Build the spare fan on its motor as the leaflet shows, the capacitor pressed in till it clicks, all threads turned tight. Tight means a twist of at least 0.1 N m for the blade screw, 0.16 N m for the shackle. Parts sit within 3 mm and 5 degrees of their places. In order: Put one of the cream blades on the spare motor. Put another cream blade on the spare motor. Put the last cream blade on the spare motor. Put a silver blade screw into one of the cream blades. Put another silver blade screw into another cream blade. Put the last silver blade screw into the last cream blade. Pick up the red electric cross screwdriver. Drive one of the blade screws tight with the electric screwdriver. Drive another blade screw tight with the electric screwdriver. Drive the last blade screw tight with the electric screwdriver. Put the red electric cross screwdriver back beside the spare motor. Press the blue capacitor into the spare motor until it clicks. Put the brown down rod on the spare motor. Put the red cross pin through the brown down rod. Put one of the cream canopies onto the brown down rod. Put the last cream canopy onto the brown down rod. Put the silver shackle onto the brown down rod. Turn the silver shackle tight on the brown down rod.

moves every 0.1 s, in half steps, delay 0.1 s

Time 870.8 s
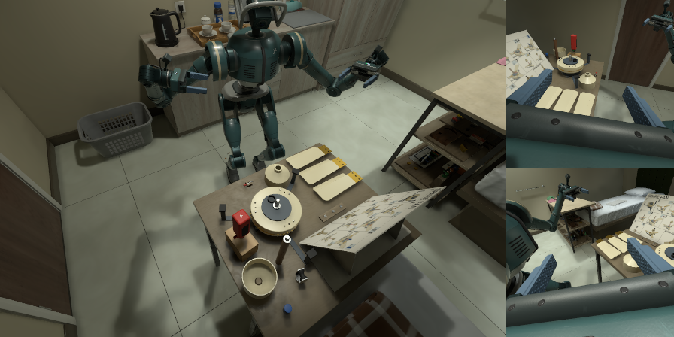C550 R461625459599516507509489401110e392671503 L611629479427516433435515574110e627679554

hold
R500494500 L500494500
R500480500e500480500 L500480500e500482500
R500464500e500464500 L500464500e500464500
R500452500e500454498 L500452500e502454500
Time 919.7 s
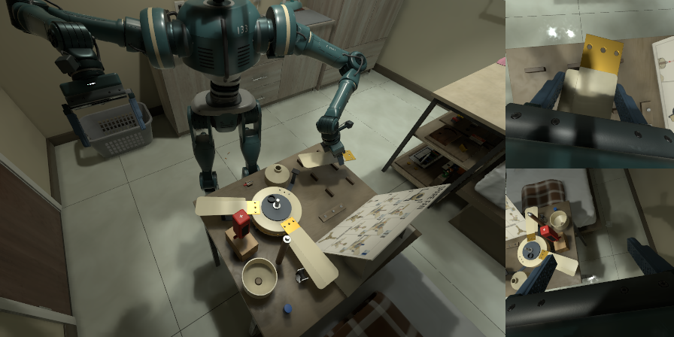C550 R425597350535574443415500447110e350561432 L598682420547588509518500402074e605610478

L488438458500536500500
L486440460500538502500
L485446462500538502500
L483460465500538500500
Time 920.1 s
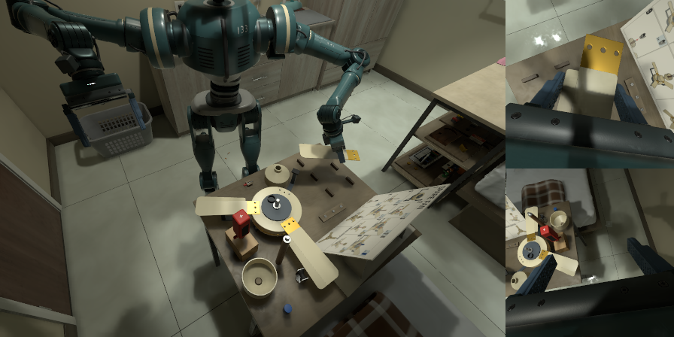C550 R425597350535574443415500447110e350561432 L595668410546588494487501401074e606605477

L480476469500538500500
L477488474500538500500
L473496477500536500500
L471500477500536500500
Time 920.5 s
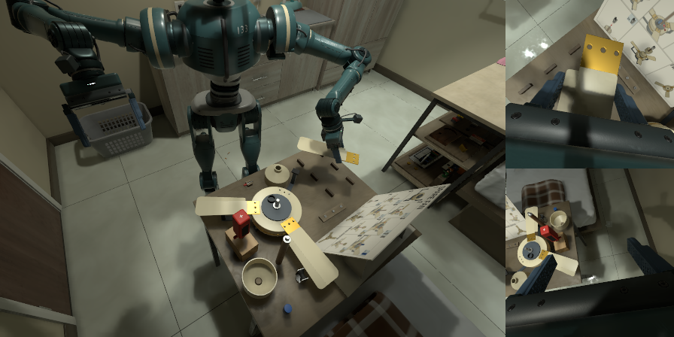C550 R425597350535574443415500447110e350561432 L591664404544588483462501407074e606605477

L471500477500538500500
L471500477500538502500
L472500479500538502500
L472500479500536500500
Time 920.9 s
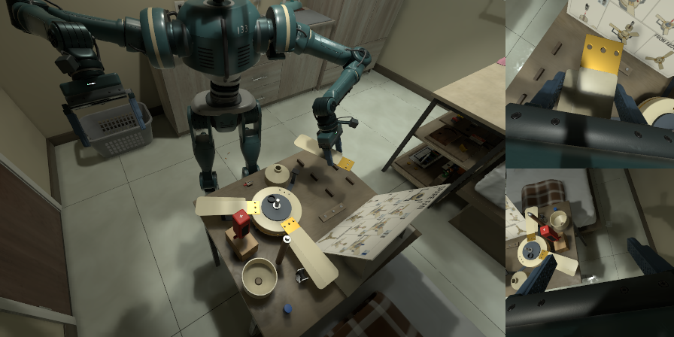C550 R425597350535574443415500447110e350561432 L584665399536589470435501424074e606605476

L472500479500536500500
L470500479500538502500
L472500479500538502500
L472500479500538500500
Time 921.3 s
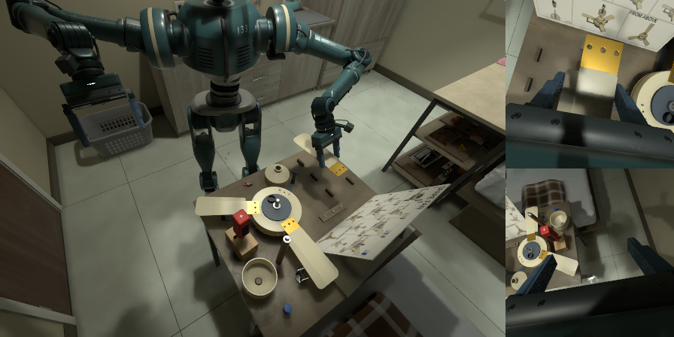C550 R425597350535574443415500447110e350561432 L578665395527589462418500442074e606605476

L470500479500538500500
L470500481500538500500
L468504484500538500500
L465514486500538500500e500498492
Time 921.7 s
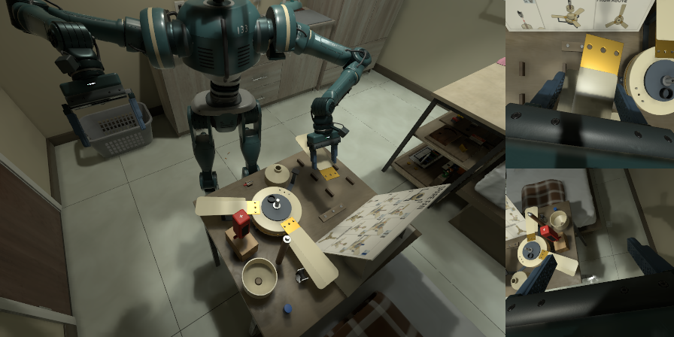C550 R425597350535574443415500447110e350561432 L572665390516588456405501468074e606605475

L464524491500536502500
L460534495500536502500
L457542500500538500500
L457544500500538500500
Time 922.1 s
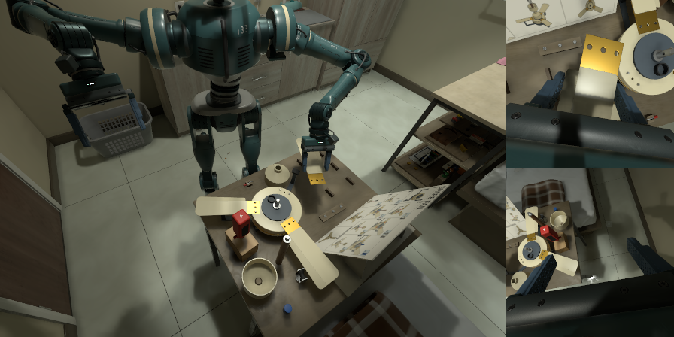C550 R425597350535574443415500447110e350561432 L563671388502588453400500495074e606606474

L457544500500538500500
L455544500500538500500
L458544502500536500500
L458542502500536502500
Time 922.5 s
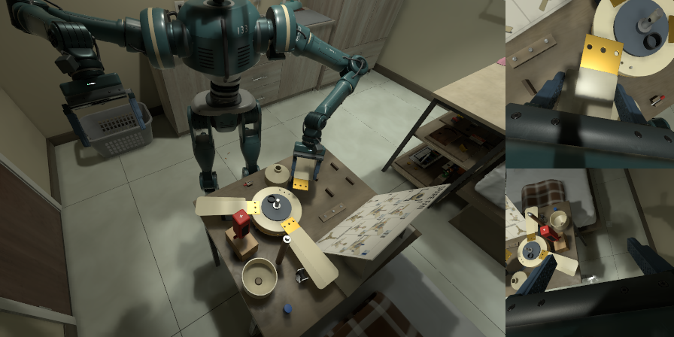C550 R425597350535574443415500447110e350561432 L554681388489588454403500524074e604611471

L462540503502536500500
L470532502502528500500
L480520502500518500500
L488510502500510500500
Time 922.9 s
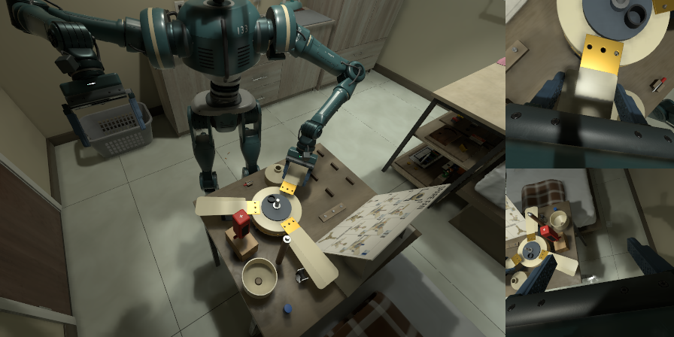C550 R425597350535574443415500447110e350561432 L546689389478588459411500547074e602615468

hold
hold
hold
L500500498
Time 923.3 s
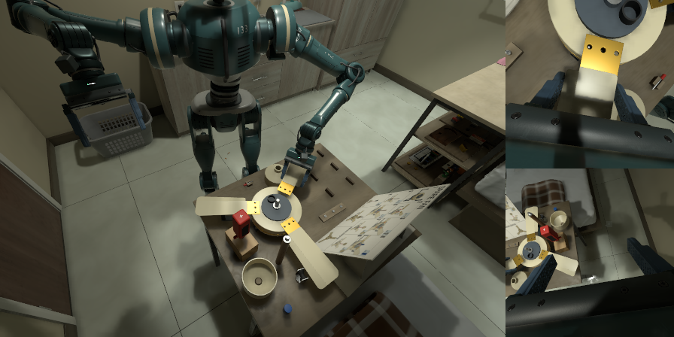C550 R425597350535574443415500447110e350561432 L545689389478588459412500548074e602616467

L500502498
L500506498
L500508498498500498500
L500510498
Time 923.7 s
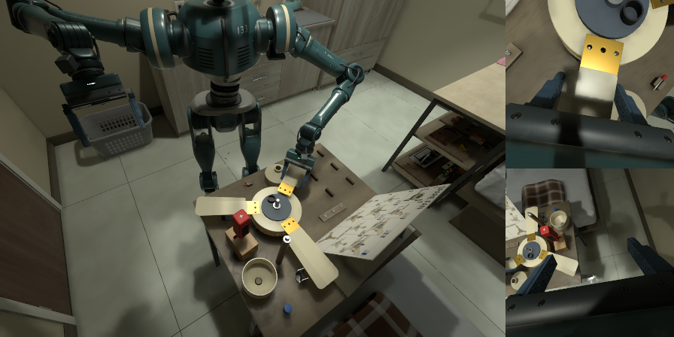C550 R425597350535574443415500447110e350561432 L545691388478588459412501548074e601616467

L500510500
L500508500
L502508500
L502508500
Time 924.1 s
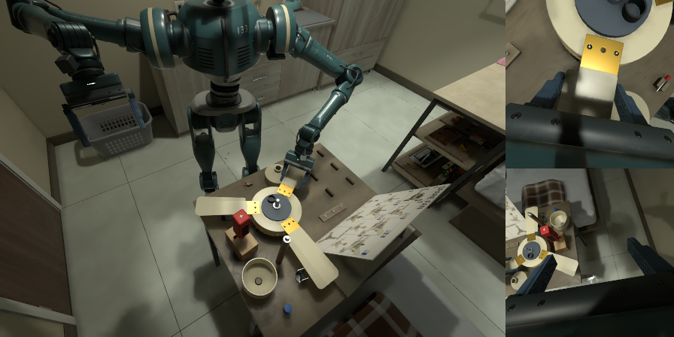C550 R425597350535574443415500447110e350561432 L545693388478588458412501548074e601617467

L500508500
L500508500
L500500500
hold
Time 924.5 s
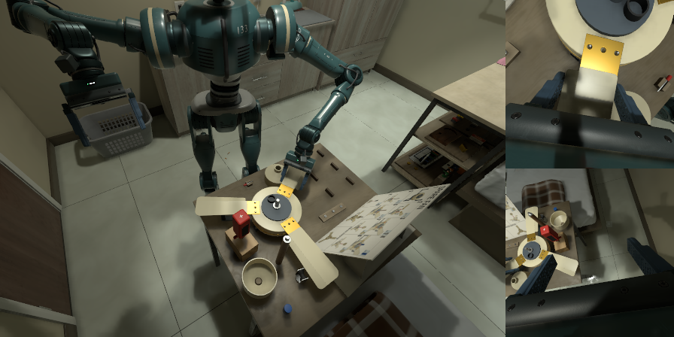C550 R425597350535574443415500447110e350561432 L545693388478588458412500548074e600618467

hold
hold
hold
hold
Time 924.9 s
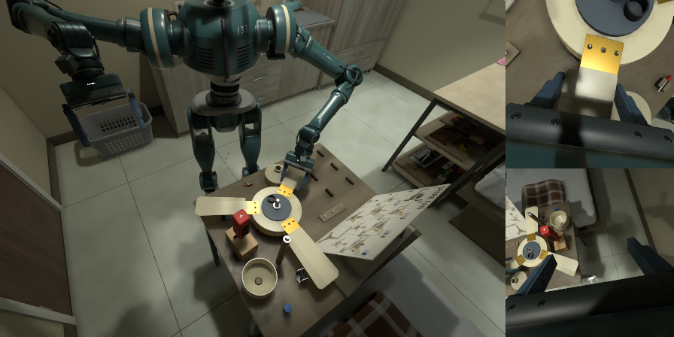C550 R425597350535574443415500447110e350561432 L545693388478588458412501548074e600618467

L500500500500500500512
hold
hold
hold
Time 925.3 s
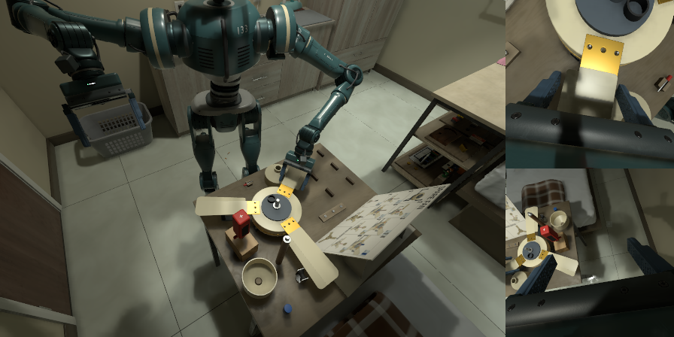C550 R425597350535574443415500447110e350561432 L545693388478588458412501548086e600618467

L500496502
L504482509
L511466514502500500500
L522452510504500497500
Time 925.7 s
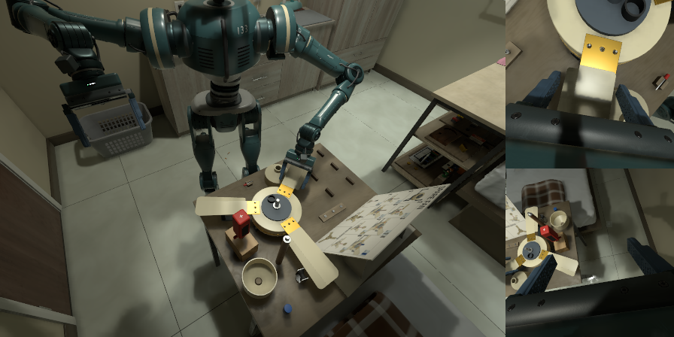C550 R425597350535574443415500447110e350561432 L546689390478588459412501548086e602615469

L536448497509500494460
L552460472517500491460
L565472445524500487460
L570486430530500486460
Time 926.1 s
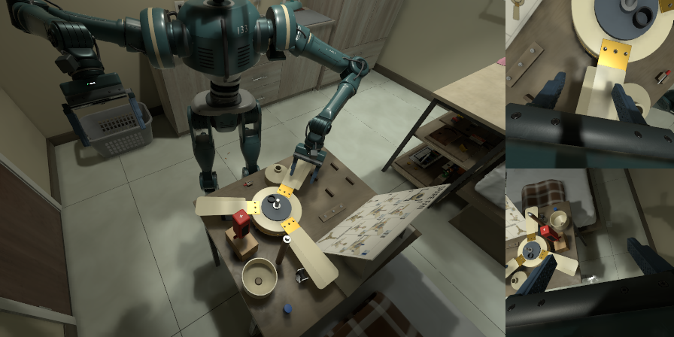C550 R425597350535574443415500447110e350561432 L557681384484594469412501548063e603610464

L572500427530500486460
L568518430528500487466
L563536435524500485500
L555560445520500486500
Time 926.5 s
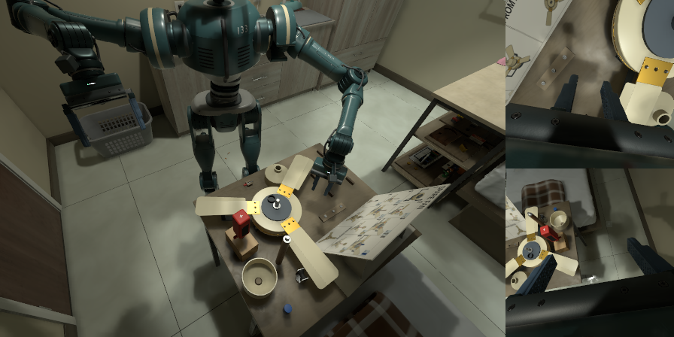C550 R425597350535574443415500447110e350561432 L570683371492599488412499548032e597612451

L546570455516498489500
L534562467513498492500
L525544479507500493500
L512522490503500495500
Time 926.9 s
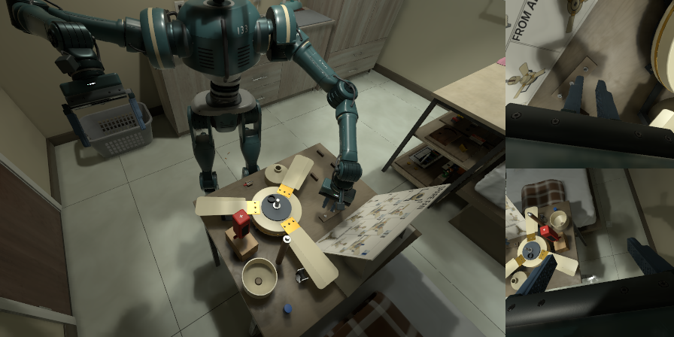C550 R425597350535574443415500447110e350561432 L579697362499600500412499548020e583617433

hold
hold
hold
hold
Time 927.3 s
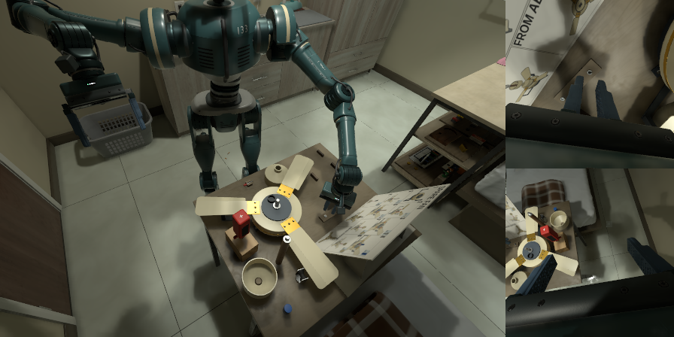C550 R425597350535574443415500447110e350561432 L580697361500600500412500548020e582617432

L500512502
L500524502
L500538502
L500544500
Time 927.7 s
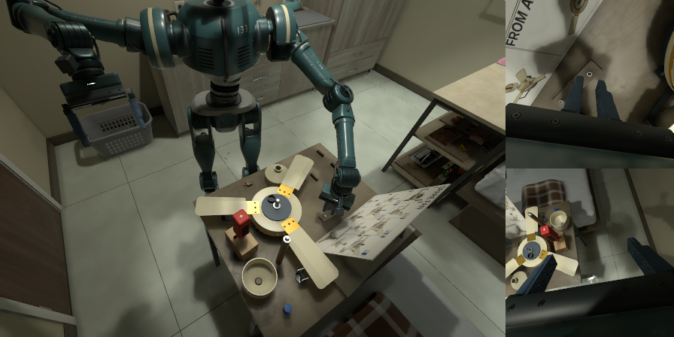C550 R425597350535574443415500447110e350561432 L580702362500600500412500548020e580619432

L500544500
L500538500498500500500
L500526500
L502516500
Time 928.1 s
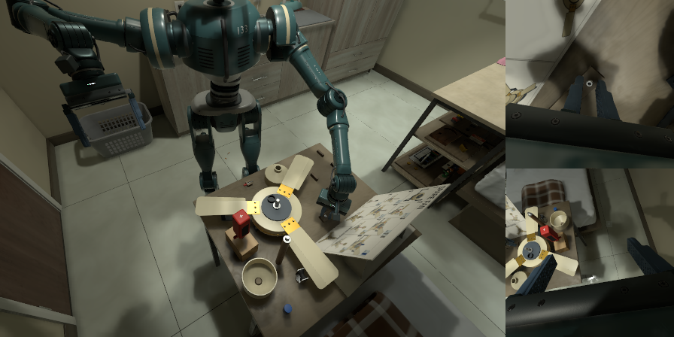C550 R425597350535574443415500447110e350561432 L580710362500600500412500548020e576623430

L500508500
hold
hold
L502500500500500500480
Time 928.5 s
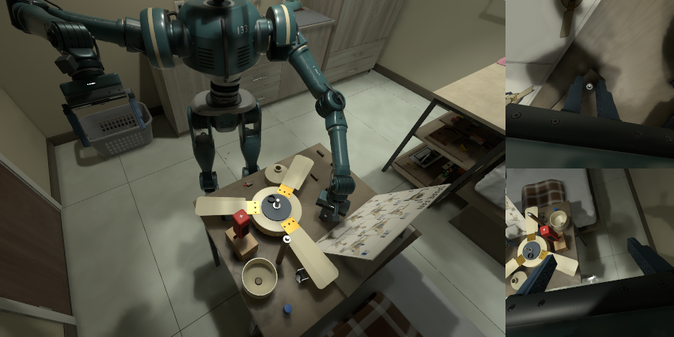C550 R425597350535574443415500447110e350561432 L580711362500600500412500548020e575623430

hold
hold
hold
hold
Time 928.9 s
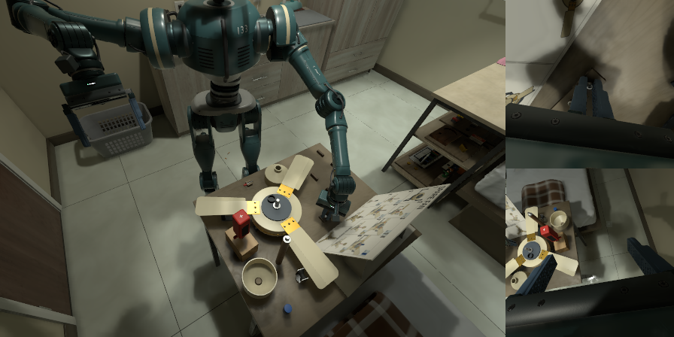C550 R425597350535574443415500447110e350561432 L580711362500600500412500548009e575623430

hold
L500486500
L498470500
L494448499
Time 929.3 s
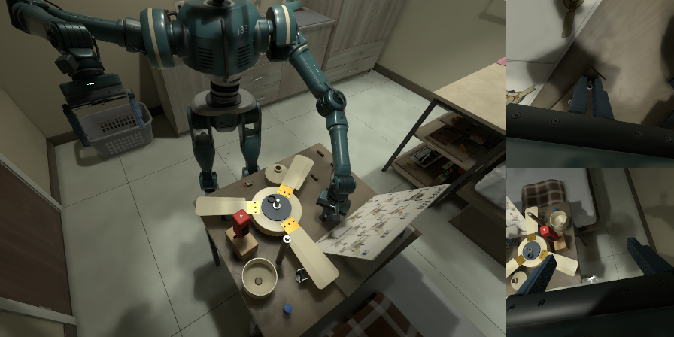C550 R425597350535574443415500447110e350561432 L580708362500600499412500548009e577622431

L485430497
L474414491
L463410487
L456410482
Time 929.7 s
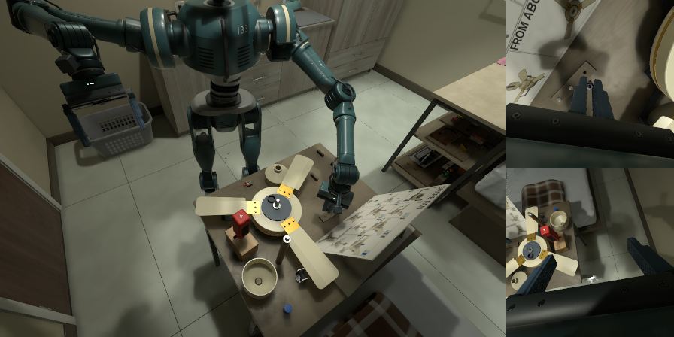C550 R425597350535574443415500447110e350561432 L576693360500600499412500548009e583617432

L449416479
L436436473
L422460466
L411490462
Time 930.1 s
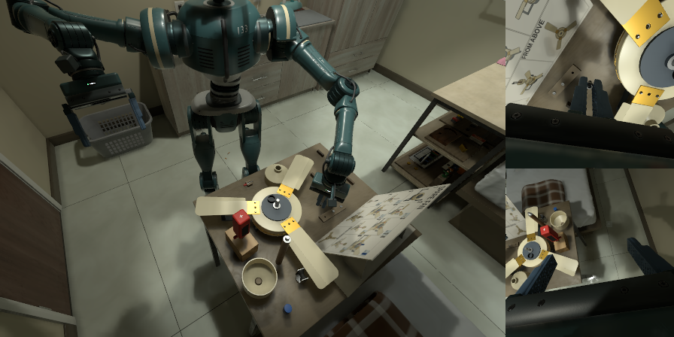C550 R425597350535574443415500447110e350561432 L561677354500600500412500548009e580610426

L409512460
L416532463
L429542469
L447542477
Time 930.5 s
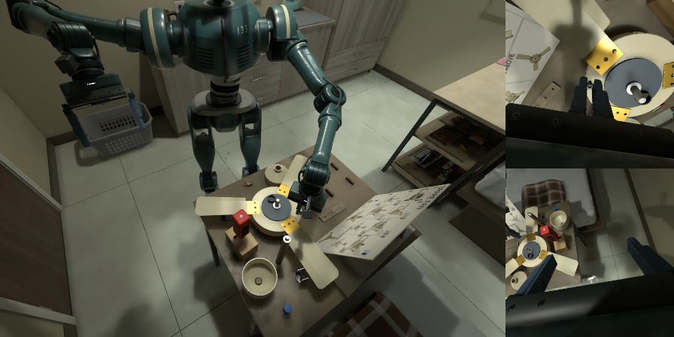C550 R425597350535574443415500447110e350561432 L545681347500600500412500548009e569612419

L463532485
L480518492
hold
hold
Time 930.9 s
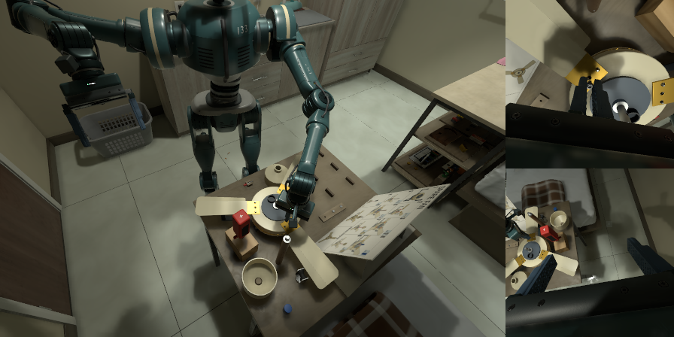C550 R425597350535574443415500447110e350561432 L538687344500600500412500548009e559614415

hold
hold
hold
L502502500
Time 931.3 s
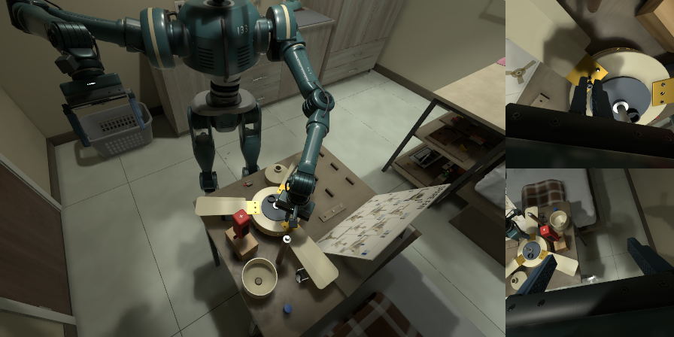C550 R425597350535574443415500447110e350561432 L538687344500600500412500548009e559614415

L502504500
L500506498
L500508498
L500510498
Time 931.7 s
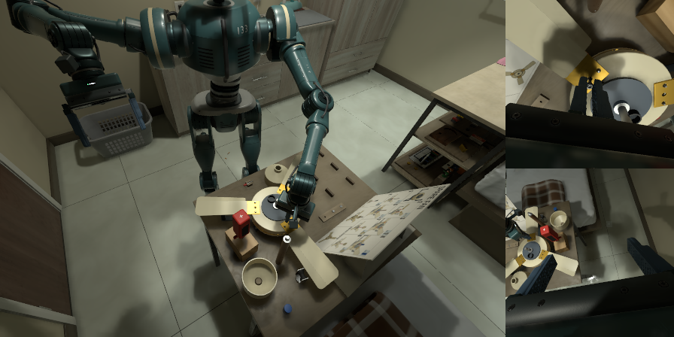C550 R425597350535574443415500447110e350561432 L538688344500600500412500548009e558615415

L500510498
L500508500
L500508500
L500508500
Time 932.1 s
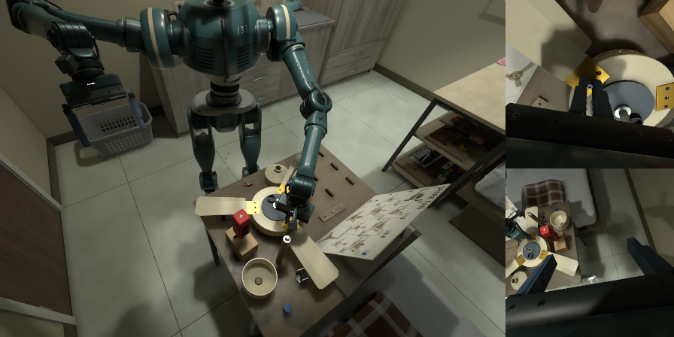C550 R425597350535574443415500447110e350561432 L538690344500600500412500548009e557615414

L500508500
L500508500
L502506500
L500500500
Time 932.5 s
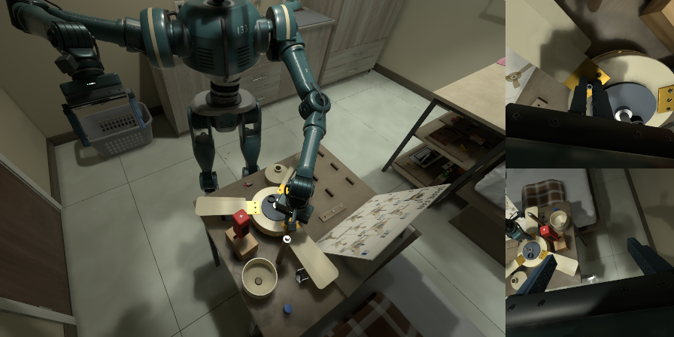C550 R425597350535574443415500447110e350561432 L538691344500600500412500548009e556616414

hold
hold
hold
hold
